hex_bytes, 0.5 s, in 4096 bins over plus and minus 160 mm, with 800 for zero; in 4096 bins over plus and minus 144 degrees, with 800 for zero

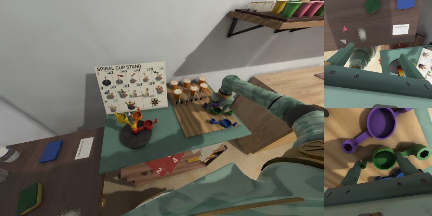R 348 532 462, 0 100 1, 98 0 -21, 83. L -472 229 72, 0 100 0, 11 0 99, 110. Base. Camera 576, 0 75 67, 100 0 0

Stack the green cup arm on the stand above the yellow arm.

5034204FD8027FB7A64CA800800800800800800000800800800
